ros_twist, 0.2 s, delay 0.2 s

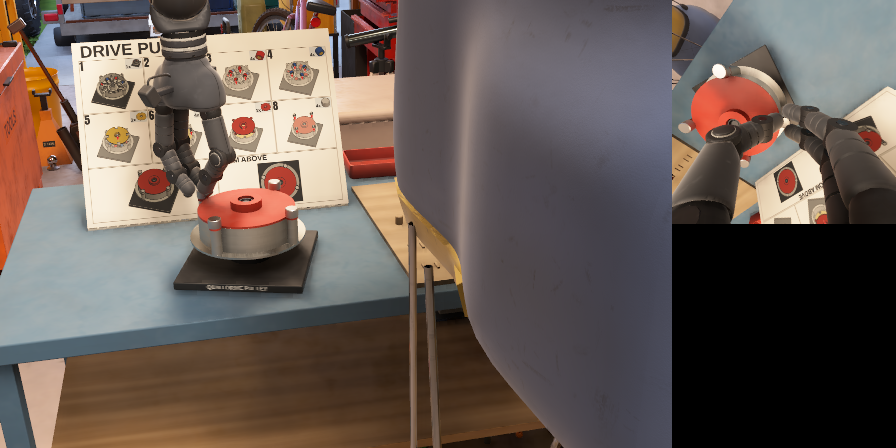R 645 285 118, 0 -1 -100, 80 60 -1, 0, tips 0 -12 176, 15 7 177, -15 12 178. Camera -428 410 534, 87 -26 -42, -30 -95 -2

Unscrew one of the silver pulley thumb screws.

twist: {linear: {x: -0.003, y: -0.013, z: -0.002}, angular: {x: 0.00, y: -0.01, z: 1.89}}
gripper: {position: 0.000}
thumb: {thumb_x: 0.000, thumb_y: 0.004, thumb_z: -0.005}
index: {index_x: 0.000, index_y: -0.006, index_z: 0.001}
middle: {middle_x: 0.000, middle_y: 0.000, middle_z: 0.000}
